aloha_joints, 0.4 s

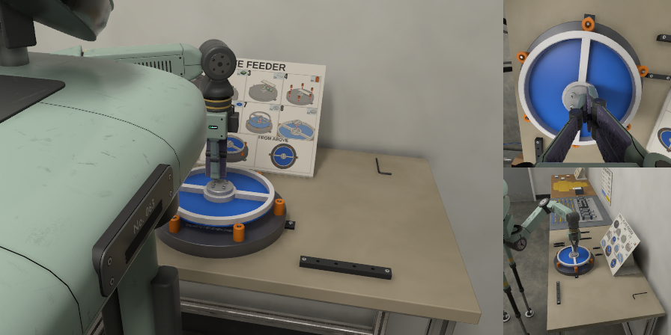R joints -50 115 76 112 61 93 -162, 636 -87 109, 0 0 -100, 99 11 0, 0. Torso joints 602. Base. Camera -261 -306 589, 88 14 -45, 17 -98 4
[-0.877, 2.011, 1.324, 1.951, 1.073, 1.619, -2.821, 0.00, 0.602, 0.000, 0.000, 0.000]

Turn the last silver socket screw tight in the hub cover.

[-0.860, 1.936, 1.306, 1.966, 1.132, 1.660, -2.530, 0.00, 0.602, 0.000, 0.000, 0.000]
